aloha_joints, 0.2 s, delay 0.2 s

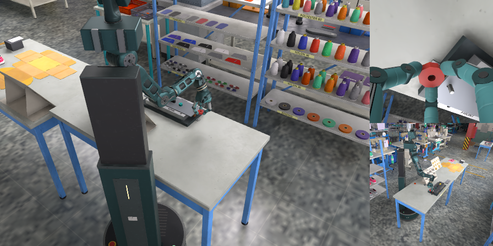R joints 43 26 77 -32 -94 -107, 384 -344 105, 7 10 -99, 51 85 12, 28, tips 0 -23 152, 20 11 152, -20 11 152. Torso joints 823. Base. Camera -1118 -319 1204, 78 4 -62, 4 -100 -1
[0.757, 0.460, 1.340, -0.561, -1.636, -1.871, 0.19, 0.000, -0.023, 0.152, 0.020, 0.011, 0.152, -0.020, 0.011, 0.152, 0.823, 0.000, 0.000, 0.000]

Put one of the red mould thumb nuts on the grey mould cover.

[0.615, 0.517, 1.268, -0.551, -1.609, -1.890, 0.09, 0.000, -0.001, 0.140, -0.009, -0.005, 0.134, 0.009, -0.005, 0.134, 0.823, 0.000, 0.000, 0.000]
